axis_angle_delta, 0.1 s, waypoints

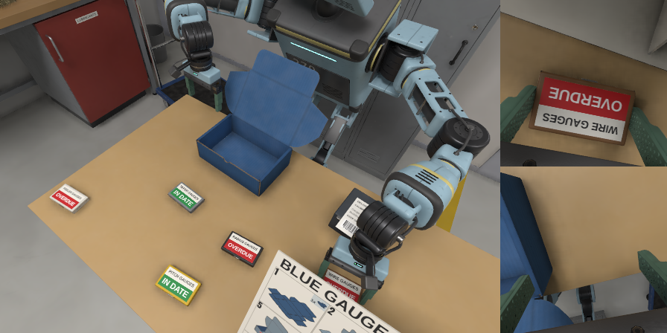R 503 -190 129, 0 -1 -100, 0 -100 1, 110. L 702 436 23, 35 5 -94, 15 -99 0, 95. Base. Camera 993 371 712, -50 -37 -79, -62 78 3

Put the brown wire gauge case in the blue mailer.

right position: 0.0 0.0 0.0
left position: -0.4 -0.8 7.2; rotation: 0.50 -0.36 -0.79 0.7; gripper: 8.6
base: 0.0 0.0 -0.1
